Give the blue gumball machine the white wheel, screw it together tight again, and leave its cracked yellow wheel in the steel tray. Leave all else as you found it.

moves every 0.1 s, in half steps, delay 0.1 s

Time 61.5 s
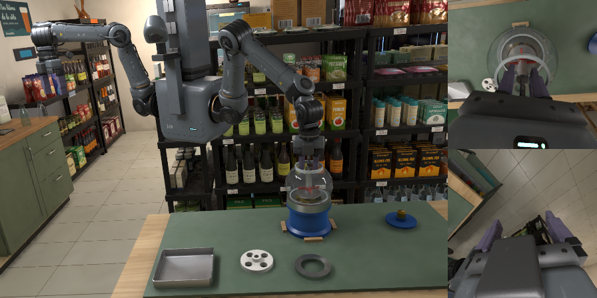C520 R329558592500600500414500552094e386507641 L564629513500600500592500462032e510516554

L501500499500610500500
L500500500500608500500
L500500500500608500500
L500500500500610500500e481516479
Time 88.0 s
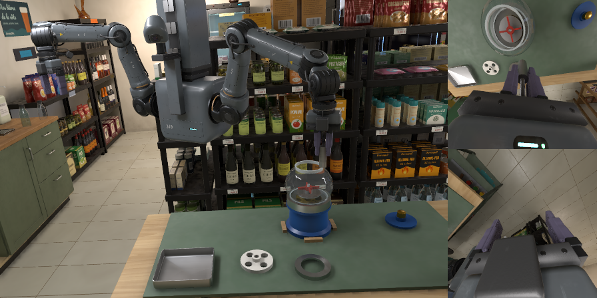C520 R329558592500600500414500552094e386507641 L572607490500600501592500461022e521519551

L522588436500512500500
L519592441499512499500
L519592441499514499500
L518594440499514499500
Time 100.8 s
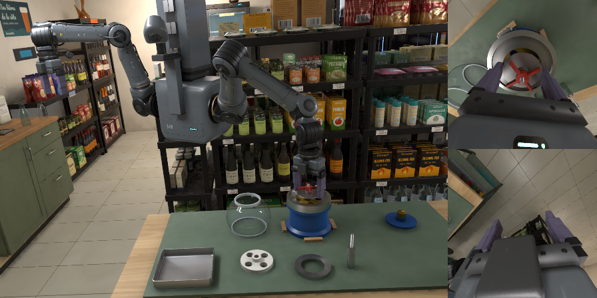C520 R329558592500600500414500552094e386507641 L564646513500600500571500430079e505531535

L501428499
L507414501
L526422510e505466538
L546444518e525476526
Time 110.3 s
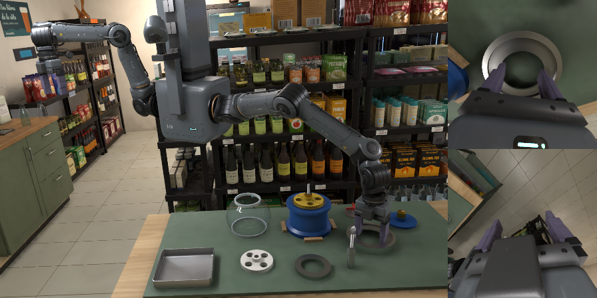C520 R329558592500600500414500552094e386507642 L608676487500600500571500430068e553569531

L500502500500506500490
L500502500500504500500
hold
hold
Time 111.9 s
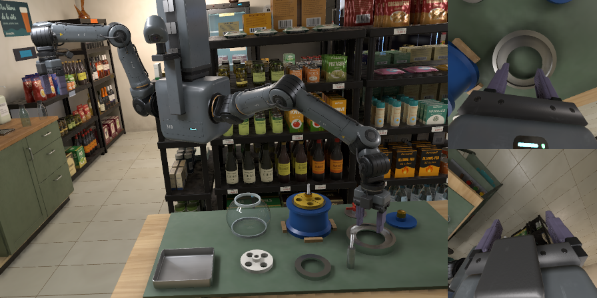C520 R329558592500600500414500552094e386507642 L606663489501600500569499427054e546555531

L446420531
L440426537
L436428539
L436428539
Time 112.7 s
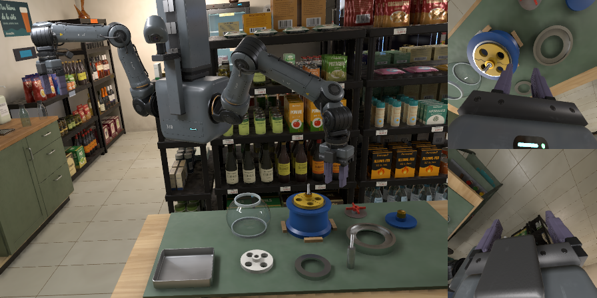C520 R329558592500600500414500552094e386507641 L581631503501600499569499428040e518529539

L438480537
L442510536
L456542527
L471564517
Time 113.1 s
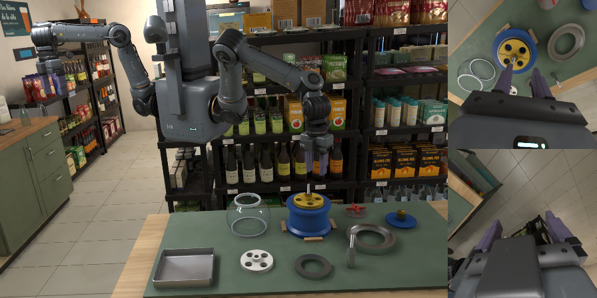C520 R329558592500600500414500552094e386507641 L568626511501600500569499428040e504523544

L486580509
L497584503
L500570500
L500548500
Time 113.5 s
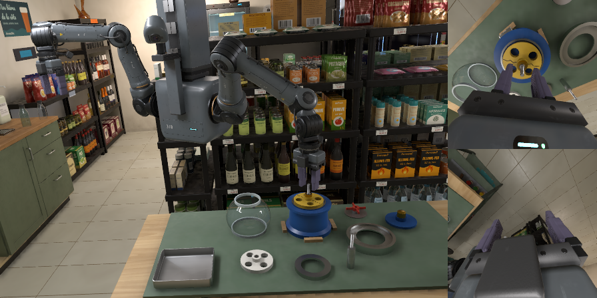C520 R329558592500600500414500552094e386507642 L564643513500600500569500428040e504530537

L500530500
L500518500
L499510499
L500506500500500500478
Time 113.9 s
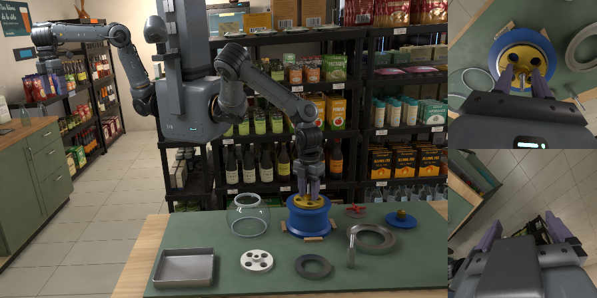C520 R329558592500600500414500552094e386507642 L564650514500600500569500428040e506534533

L500502500500496500500
L500500500500492500500
hold
L500500500
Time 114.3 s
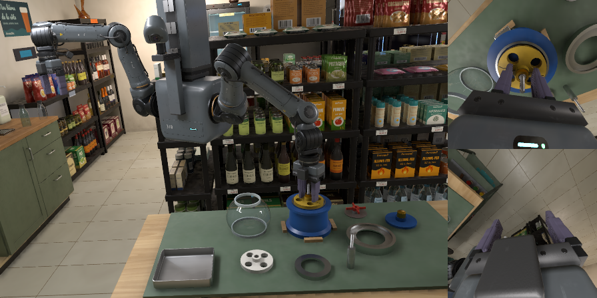C520 R329558592500600500414500552094e386507642 L564651513500600500571500430040e506534533

hold
hold
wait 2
L500480500
L500454500
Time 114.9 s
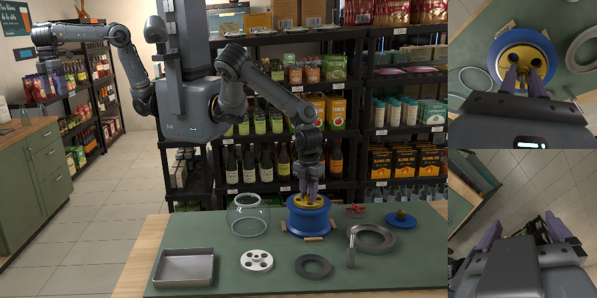C520 R329558592500600500414500552094e386507642 L564651514500600500571500430027e506533534

L501426499500506500500
L500408500500512500500
L494402497500514500500
L487412493500514500500
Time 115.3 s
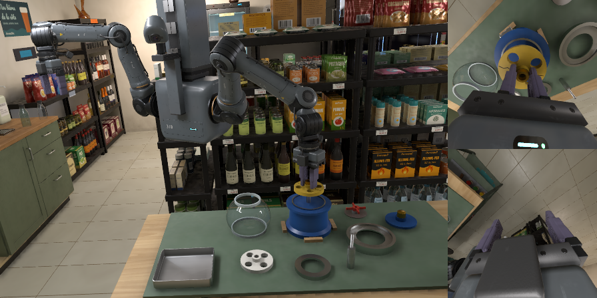C520 R329558592500600500414500552094e386507642 L564636513500600500568500427027e502527540

L467434483500514500500
L445460473501514501500
L428494466501514501500
L418522462500514500500
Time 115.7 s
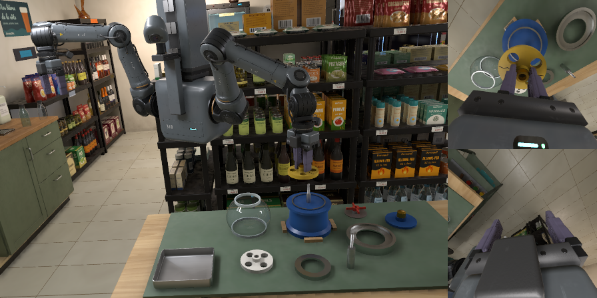C520 R329558592500600500414500552094e386507642 L557621510500600500560500420027e494522547

L411538460500514500500
L410540459500514500500
L409540456499514501500
L409540456499514501500
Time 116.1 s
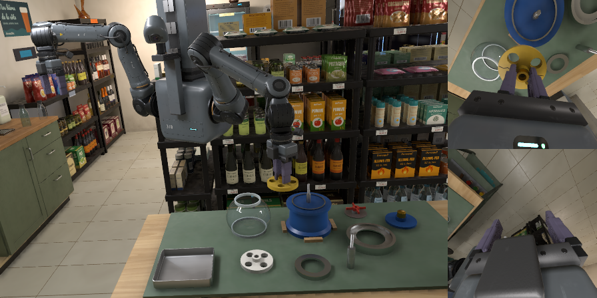C520 R329558592500600500414500552094e386507641 L538628501501600500551500414027e483525546

L409540456500514500500
L409540456500514500500
L410540459500514500500
L410540459499514501500
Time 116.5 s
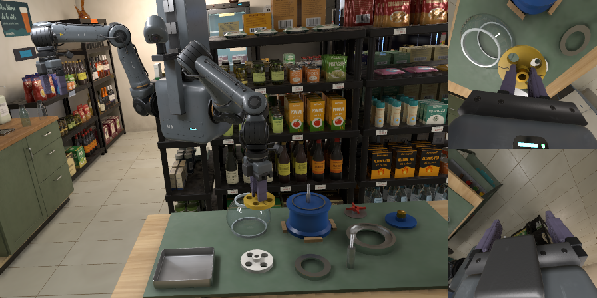C520 R329558592500600500414500552094e386507641 L518637491501600501541500409027e475531544

L409540456499514501500
L409540456500514500500e478528488
L409540456500514500500
L411540458499512501500
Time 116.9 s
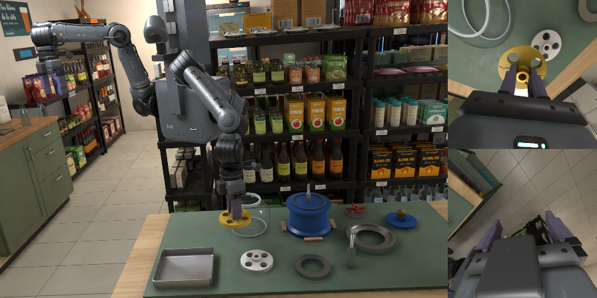C520 R329558592500600500414500552094e386507641 L495648481501600501530500405027e467540541

L411540458499512501500e466550484
L408540458499514501500e467556483
L410540459500516500500
L418536462500514500500e484550482
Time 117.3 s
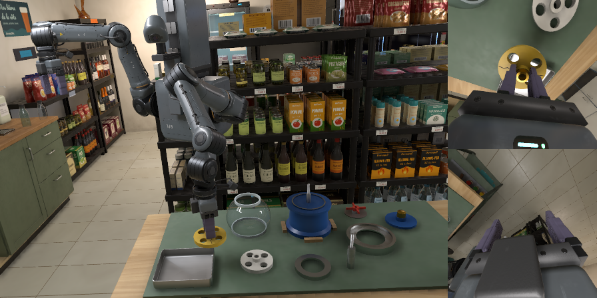C520 R329558592500600500414500552094e386507641 L477656472500600500521500402027e462548538

L434528468499514501500e484548485
L453522477499512501500
L471514484499508501500
L484506491
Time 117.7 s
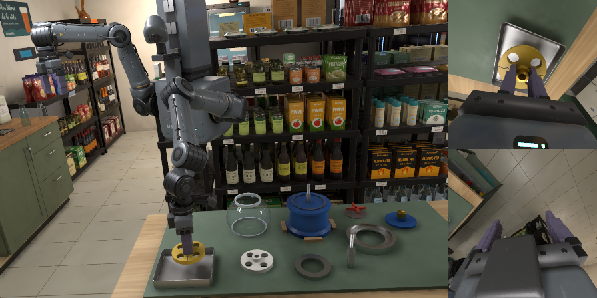C520 R329558592500600500414500552094e386507641 L462662465500600500511500401027e459558534

L491502495500500500500
L494502497
hold
hold
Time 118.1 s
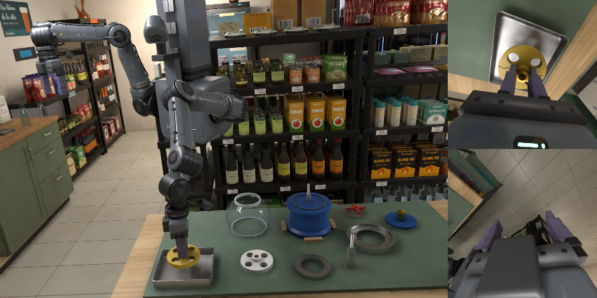C520 R329558592500600500414500552094e386507641 L460664464500600500510500400027e460560533

hold
L500518500
L500538500
L501546501
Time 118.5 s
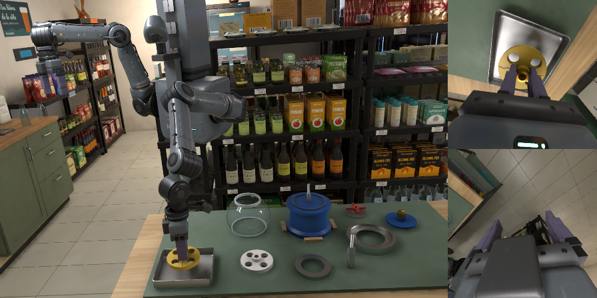C520 R329558592500600500414500552094e386507641 L460668464500600500510500400027e459562532

L499538499
L499528499
L500518500
L500510500
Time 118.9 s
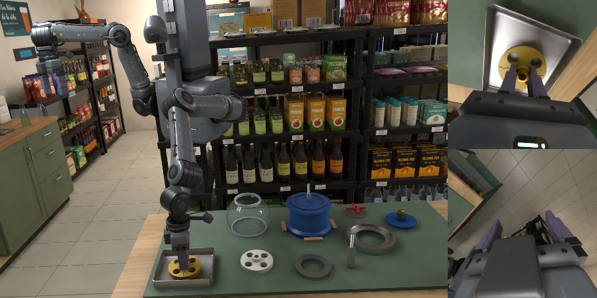C520 R329558592500600500414500552094e386507641 L460674464500600500510500400027e459566531

L500506500500500500513
hold
hold
hold
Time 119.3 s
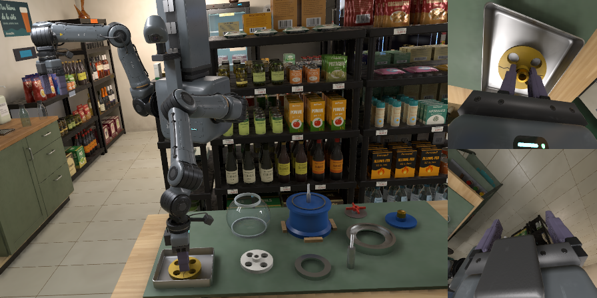C520 R329558592500600500414500552094e386507641 L459675464500600500510500400031e459567531

hold
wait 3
L499492499
L499486499
L499488499
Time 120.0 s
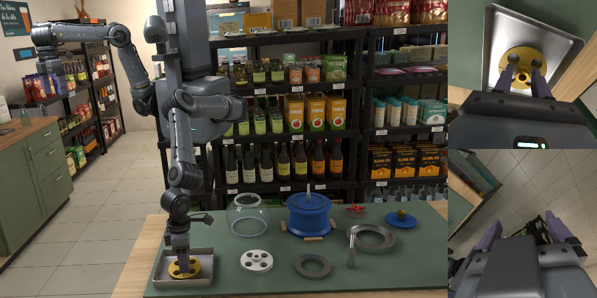C520 R329558592500600500414500552094e386507641 L459675464500600500510500400040e459567531

L499492501
L499494501
L500494500500500500474
L500498500500496500500
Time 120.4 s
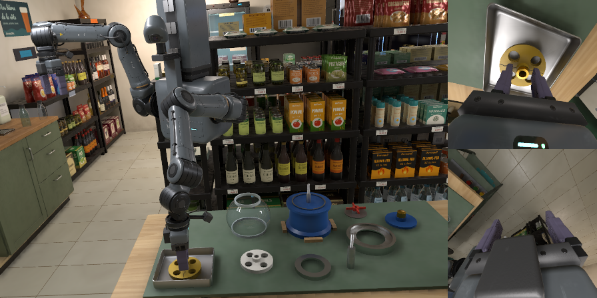C520 R329558592500600500414500552094e386507641 L459673464500600500510500400040e459565531

L500500500500494500500
L500500500500496500500
hold
hold
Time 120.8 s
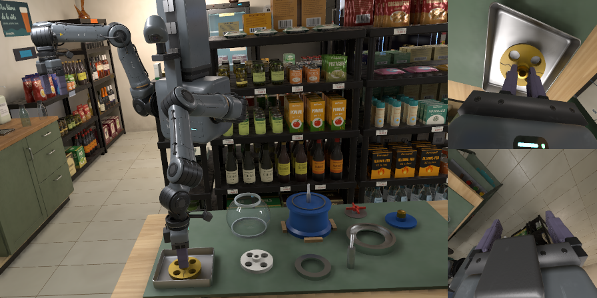C520 R329558592500600500414500552094e386507641 L459672464500600500513500401023e459565531

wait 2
L500480500
L503458500
L514440500
L527436503
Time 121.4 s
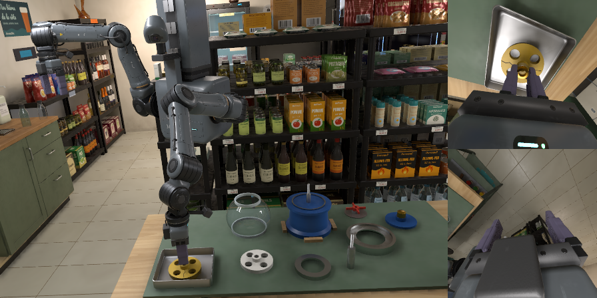C520 R329558592500600500414500552094e386507641 L459668464500600500513500401023e460562532

L551452504
L574478506
L592502510
L602516508
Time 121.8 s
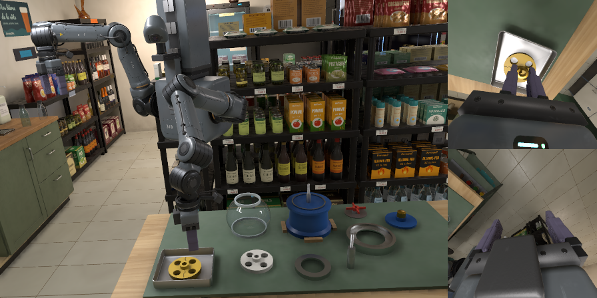C520 R329558592500600500414500552094e386507641 L473658465500600500513500401023e463554533

L606522509
L606522509
L604522509
L599520508
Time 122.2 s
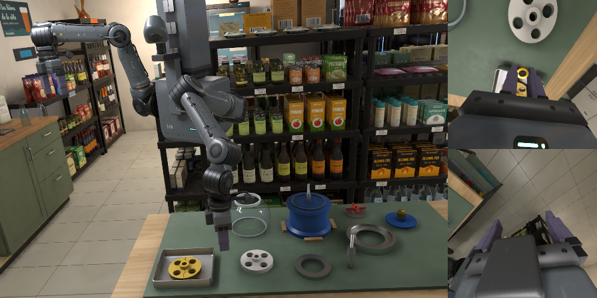C520 R329558592500600500414500552094e386507641 L493662467500600500513500401023e469556529

L578516507
L555510502
L534506502
L520504502
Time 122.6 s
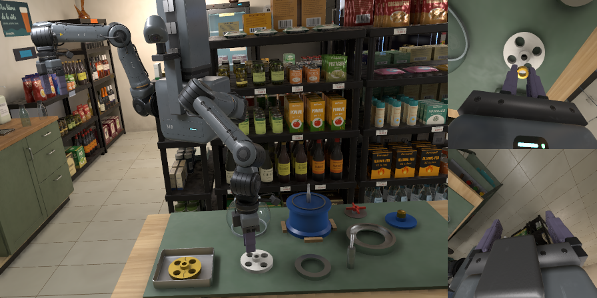C520 R329558592500600500414500552094e386507641 L512666468500600500513500401023e477559524

L511504502
L507502501
hold
hold
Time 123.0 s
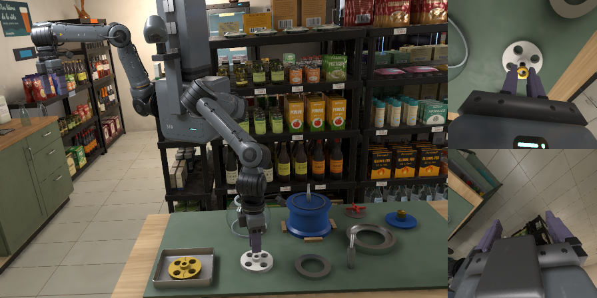C520 R329558592500600500414500552094e386507641 L514666469500600500513500401023e478559524

hold
L500512500
L500524500
L500526500
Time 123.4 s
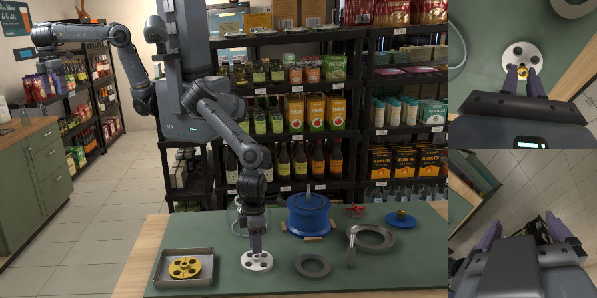C520 R329558592500600500414500552094e386507641 L514668469500600500513500401023e478560524

L500522500
L501516501
L500510500
L501506499
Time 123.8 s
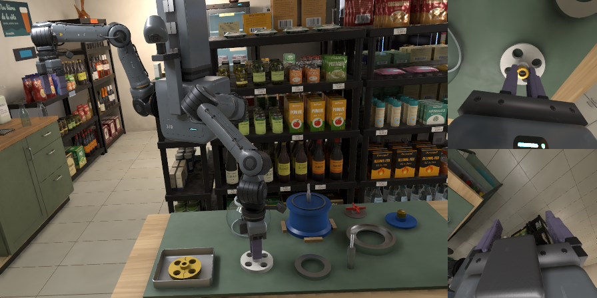C520 R329558592500600500414500552094e386507641 L514672469500600500513500401023e478563522

L500506500500498500517
hold
L500500500500500500500
hold
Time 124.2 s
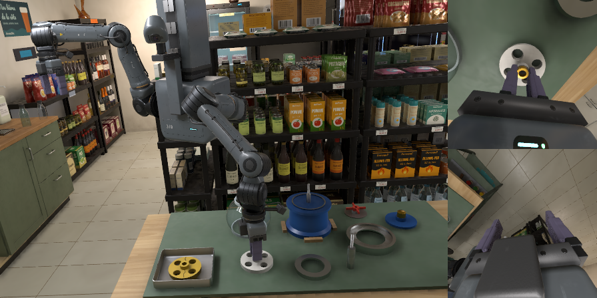C520 R329558592500600500414500552094e386507641 L514673469500600500514500401023e478564522

hold
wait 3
L500506500
L500512500
L500512500
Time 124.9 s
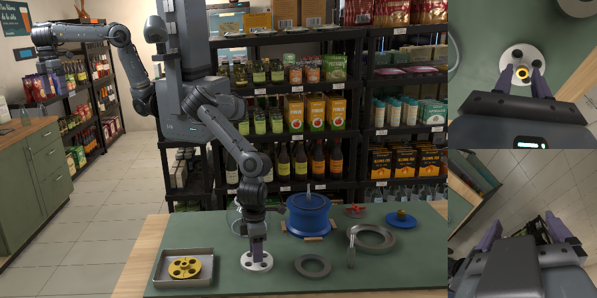C520 R329558592500600500414500552094e386507641 L514674469500600500513500401040e478564522

L500508500
L500506500
L500504500500500500478
L500502500500496500500
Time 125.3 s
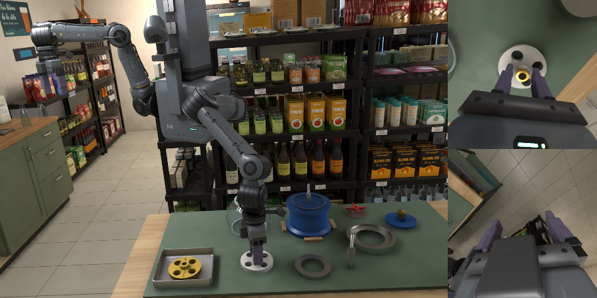C520 R329558592500600500414500552094e386507641 L514676469500600500513500401040e478566521

L500500500500494500500
L500500500500496500500
L500500500500498500500
hold
